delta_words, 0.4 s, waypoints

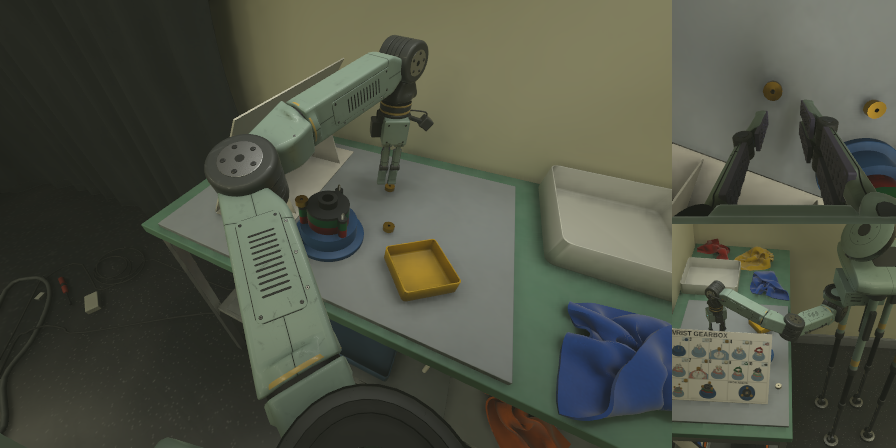R 124 376 559, 0 100 0, 2 0 -100, 36. Base. Head 18 45. Camera 459, 0 71 71, 100 0 0

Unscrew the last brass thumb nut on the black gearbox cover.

R left 76 up 53 near 58 cw 48 close 3 B500500500 E500500
